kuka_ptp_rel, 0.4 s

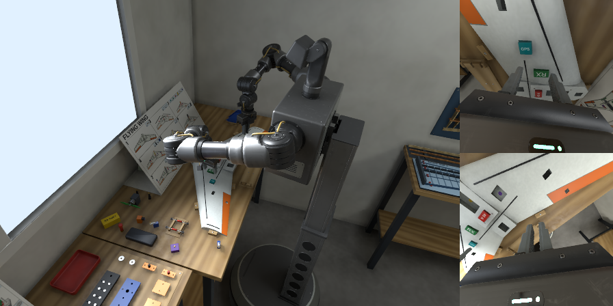R joints 95 43 -118 126 -67 -11 11, 402 -286 171, 0 0 -100, -37 -93 0, 12. L joints 75 11 -105 92 -56 -11 71, 465 6 86, -2 -28 -96, 100 -9 1, 54. Torso joints 913. Base. Camera -103 1012 1116, 33 -71 -62, -89 -45 4

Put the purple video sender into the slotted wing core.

R: PTP_REL {A1 -0.06, A2 0.06, A3 -0.02, A4 -0.08, A5 0.06, A6 -0.04, A7 -0.14}
L: PTP_REL {A1 1.95, A2 10.27, A3 -2.95, A4 8.21, A5 -1.58, A6 0.74, A7 -10.92}
